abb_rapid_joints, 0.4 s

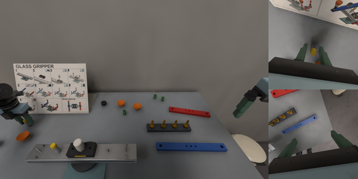R joints 145 74 -102 116 -75 102 -125, 402 -383 263, 0 1 -100, -21 -98 -1, 110. L joints 107 58 -99 52 97 -76 -6, 550 579 35, 0 -1 -100, 2 -100 1, 38. Torso joints 429. Base. Camera 188 0 532, 79 0 -61, 0 -100 0
T_ROB_R: MoveAbsJ [144.8,74.5,-101.8,115.9,-74.6,101.8,-125.5], vmax, fine, tool0;
T_ROB_R: g_MoveTo 110.0;
T_ROB_L: MoveAbsJ [107.2,58.0,-99.1,52.1,97.0,-76.1,-5.6], vmax, fine, tool0;
T_ROB_L: g_MoveTo 37.6;
Set_torso [429.4];
Set_base [0.0,0.0,0.0];

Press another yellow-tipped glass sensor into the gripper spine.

T_ROB_L: MoveAbsJ [107.1,57.9,-99.1,52.0,97.0,-76.0,-5.7], vmax, fine, tool0;
T_ROB_L: g_MoveTo 0.0;
Set_base [-0.1,0.0,0.0];
